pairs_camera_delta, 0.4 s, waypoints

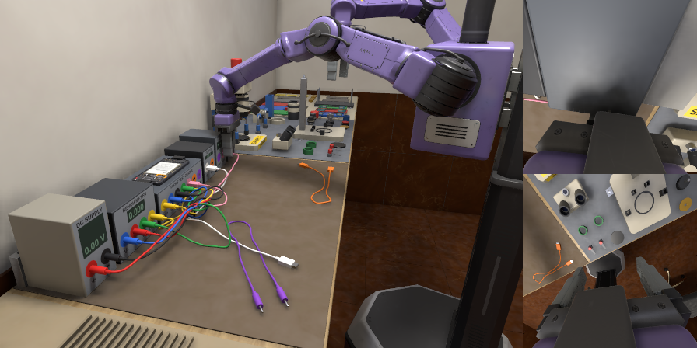R 261 -338 1257, 0 93 37, 54 -31 78, 94. L -101 -72 1159, 2 93 36, 26 -35 90, 16. Base. Camera 412, 0 -93 -37

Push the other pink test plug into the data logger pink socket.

R: position x=-3 y=+1 z=+1 rotation rx=-0.1 ry=+0.1 rz=-0.2 | L: position x=-5 y=+0 z=+1 rotation rx=+0.6 ry=-0.6 rz=+1.1 grip=-16 | base forward=+0 left=+0 turn_left=+0.0
